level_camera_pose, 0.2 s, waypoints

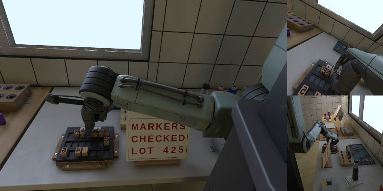R -147 414 427, -17 98 -5, -10 4 99, 7, tips 23 38 129, 24 73 131, 8 54 77, -13 51 68. Base. Camera 470, 4 54 84, 100 -8 0
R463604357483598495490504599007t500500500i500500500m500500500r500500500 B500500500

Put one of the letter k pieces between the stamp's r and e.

R463606357483598495490503600000t501508497i501493497r500500501
